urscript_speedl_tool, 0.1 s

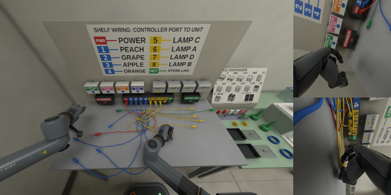R 159 612 290, 75 65 13, 4 -24 97, 0, tips 15 34 107, 25 56 110, 6 44 69, -13 41 61. L -415 488 341, -52 81 27, -21 19 -96, 16, tips 17 -24 108, 26 -69 109, 6 -44 75, -13 -40 67. Base. Camera 621, 0 70 71, 100 0 0

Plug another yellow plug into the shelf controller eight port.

speedl(in_tool([-0.040, 0.008, -0.028, 0.00, 0.00, 0.00]), a=5) # right
rq_move(255) # right
set_thumb([0.002, -0.024, 0.022]) # right
set_index([0.010, 0.038, 0.033]) # right
set_middle([0.000, 0.000, 0.000]) # right
set_ring([0.000, 0.000, 0.000]) # right
speedl(in_tool([0.000, 0.000, 0.000, 0.00, 0.00, 0.00]), a=5) # left
rq_move(214) # left
set_thumb([0.000, 0.000, 0.000]) # left
set_index([0.000, 0.000, 0.000]) # left
set_middle([0.000, 0.000, 0.000]) # left
set_ring([0.000, 0.000, 0.000]) # left
set_base([0.000, 0.000, 0.00])
